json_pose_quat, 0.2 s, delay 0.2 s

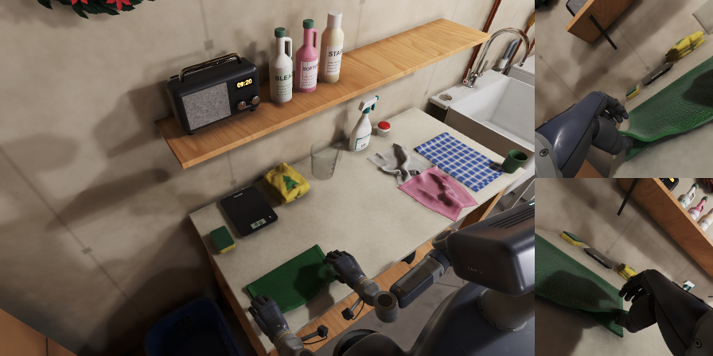R 415 -21 35, 61 1 -80, 80 1 61, 29, tips 15 25 124, 21 69 126, 4 68 126, -13 69 121, -28 71 110. L 413 239 36, 60 1 -80, -80 -1 -60, 29, tips 15 -25 124, 21 -68 125, 4 -69 125, -13 -68 122, -27 -71 109. Base. Camera 37 403 1055, 61 -33 -72, -51 -86 -5
{"right": {"position": [0.415, -0.021, 0.035], "rotation": [0.224, 0.667, 0.673, 0.228], "gripper": 0.029, "thumb": [0.015, 0.025, 0.124], "index": [0.021, 0.069, 0.126], "middle": [0.004, 0.068, 0.126], "ring": [-0.013, 0.069, 0.121], "little": [-0.028, 0.071, 0.110]}, "left": {"position": [0.413, 0.239, 0.036], "rotation": [0.226, -0.676, 0.665, -0.224], "gripper": 0.029, "thumb": [0.015, -0.025, 0.124], "index": [0.021, -0.068, 0.125], "middle": [0.004, -0.069, 0.125], "ring": [-0.013, -0.068, 0.122], "little": [-0.027, -0.071, 0.109]}, "base": [0.000, 0.000, 0.000]}

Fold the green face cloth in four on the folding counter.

{"right": {"thumb": [0.015, 0.025, 0.125], "index": [0.021, 0.069, 0.125]}, "left": {"thumb": [0.014, -0.024, 0.124], "ring": [-0.013, -0.069, 0.122]}}
